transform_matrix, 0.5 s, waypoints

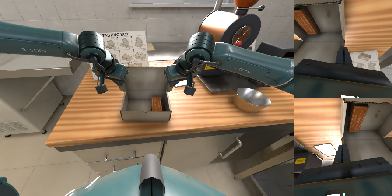R 510 -98 163, 50 12 -86, -29 96 -4, 2. L 507 136 163, 50 -8 -86, 25 97 5, 2. Base. Head 2 42. Camera 113 3 439, 74 2 -68, 3 -100 0
right matrix: -0.815 -0.293 0.500 0.510 -0.271 0.955 0.118 -0.098 -0.512 -0.040 -0.858 0.163; gripper: 0.002
left matrix: -0.830 0.254 0.497 0.507 0.246 0.966 -0.083 0.136 -0.501 0.053 -0.864 0.163; gripper: 0.002
base: 0.000 0.000 0.000
head: 0.031 0.742

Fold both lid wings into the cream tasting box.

right matrix: -0.824 0.005 0.566 0.501 0.009 1.000 0.004 -0.080 -0.566 0.009 -0.824 0.157; gripper: 0.000
left matrix: -0.819 -0.056 0.571 0.500 -0.041 0.998 0.039 0.117 -0.573 0.008 -0.820 0.158; gripper: 0.000
